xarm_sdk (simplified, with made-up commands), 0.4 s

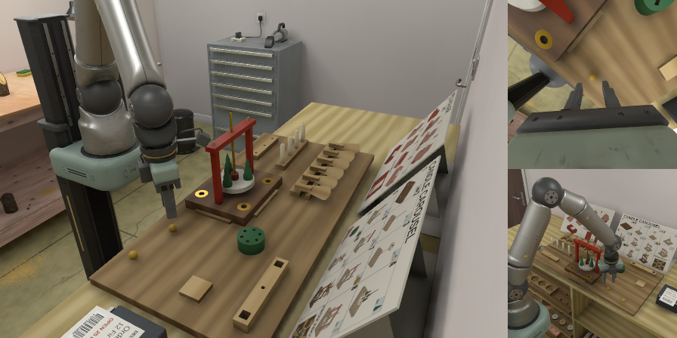R 427 -195 931, 0 3 -100, 77 -64 -2, 37. Base. Camera 903 -687 1381, -42 77 -48, 88 48 -1
arm.set_servo_cartesian([427.1, -195.4, 931.4, -178.8, -1.5, 50.2])
arm.set_gripper_position(283)
base.move(0.0, 0.0, 0.0)

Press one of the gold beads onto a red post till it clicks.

arm.set_servo_cartesian([426.8, -195.5, 917.0, -178.9, -1.5, 49.7])
base.move(0.0, 0.2, 0.0)
